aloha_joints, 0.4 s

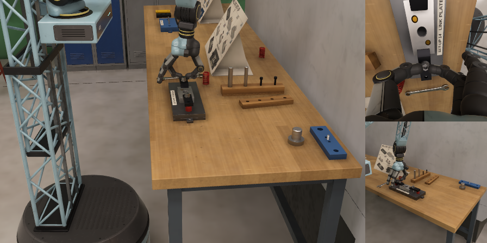R joints 29 49 37 134 106 -28 74, 478 37 77, -7 0 -100, -100 2 7, 10, tips 0 -19 157, 30 94 176, 0 14 159, -30 95 176. Torso joints 678. Base. Camera 517 -1675 775, -2 88 -47, 100 2 -1
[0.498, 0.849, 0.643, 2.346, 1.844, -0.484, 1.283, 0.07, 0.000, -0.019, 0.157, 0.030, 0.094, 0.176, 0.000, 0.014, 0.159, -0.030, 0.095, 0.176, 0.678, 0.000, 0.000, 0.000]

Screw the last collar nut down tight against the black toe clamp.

[0.415, 0.795, 0.520, 2.353, 1.943, -0.340, 1.934, 0.00, 0.000, -0.009, 0.151, 0.030, 0.095, 0.176, 0.000, -0.001, 0.151, -0.030, 0.096, 0.176, 0.677, 0.000, 0.000, 0.000]
